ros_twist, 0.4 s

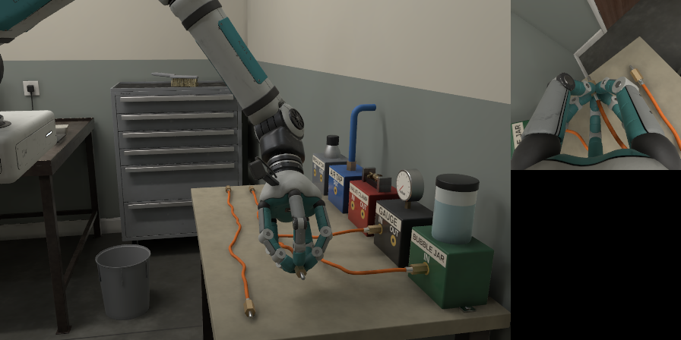R 590 -283 71, -6 -73 -68, 5 68 -73, 9, tips 0 -14 141, 11 -5 143, 7 8 142, -8 9 143, -12 -5 143. Base. Camera 410 -897 384, 18 95 -26, 98 -19 0

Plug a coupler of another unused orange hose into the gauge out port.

twist: {linear: {x: 0.036, y: 0.027, z: 0.052}, angular: {x: 0.24, y: -0.02, z: 0.33}}
gripper: {position: 0.023}
thumb: {thumb_x: 0.000, thumb_y: 0.038, thumb_z: -0.028}
index: {index_x: -0.035, index_y: 0.010, index_z: -0.048}
middle: {middle_x: -0.021, middle_y: -0.033, middle_z: -0.048}
ring: {ring_x: 0.023, ring_y: -0.033, ring_z: -0.050}
little: {little_x: 0.038, little_y: 0.011, little_z: -0.048}
cmd_vel: {linear: {x: 0.000, y: 0.000}, angular: {z: 0.000}}
